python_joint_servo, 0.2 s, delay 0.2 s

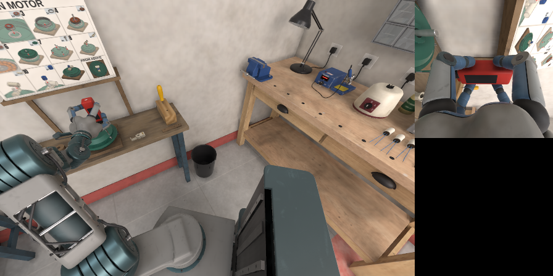R joints -34 66 31 113 45 -42 80, 583 -372 244, 44 -90 -4, -62 -34 71, 57, tips 0 -38 156, 39 0 157, 0 39 157, -40 0 157. Torso joints 510. Base. Head -78 48. Camera -43 85 701, 14 -66 -74, -98 -21 0
arm.servo_j([-0.594, 1.154, 0.542, 1.972, 0.781, -0.732, 1.395])
arm.gripper.move(0.057)
arm.move_thumb(0.000, -0.038, 0.156)
arm.move_index(0.039, 0.000, 0.157)
arm.move_middle(0.000, 0.039, 0.157)
arm.move_ring(-0.040, 0.000, 0.157)
torso.move(0.510)
base.move(0.000, 0.000, 0.000)
head.move(-1.360, 0.831)

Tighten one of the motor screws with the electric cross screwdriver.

arm.servo_j([-0.594, 1.152, 0.556, 1.964, 0.788, -0.737, 1.402])
arm.gripper.move(0.043)
arm.move_thumb(0.000, -0.009, 0.142)
arm.move_index(-0.007, 0.000, 0.131)
arm.move_middle(-0.001, -0.006, 0.130)
arm.move_ring(0.007, 0.000, 0.131)
base.move(0.000, 0.000, 0.001)
head.move(-1.358, 0.831)
